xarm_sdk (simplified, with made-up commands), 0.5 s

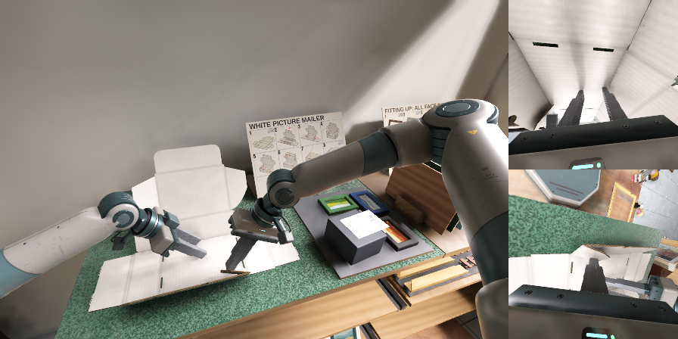R 519 -78 43, 2 50 -87, 2 87 50, 0. L 623 0 19, 14 -57 -81, 97 23 0, 45. Base. Camera 137 -25 576, 81 -25 -53, -29 -96 0
right.set_servo_cartesian([519.4, -77.8, 43.5, 150.3, 0.3, 178.3])
right.set_gripper_position(0)
left.set_servo_cartesian([622.9, -0.2, 19.3, 179.8, 35.9, 103.2])
left.set_gripper_position(297)
base.move(0.0, 0.0, 0.0)

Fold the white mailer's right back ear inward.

right.set_servo_cartesian([576.1, -180.5, 45.1, 149.8, 4.9, 176.9])
left.set_servo_cartesian([622.4, -0.5, 2.3, 179.9, 34.7, 103.3])
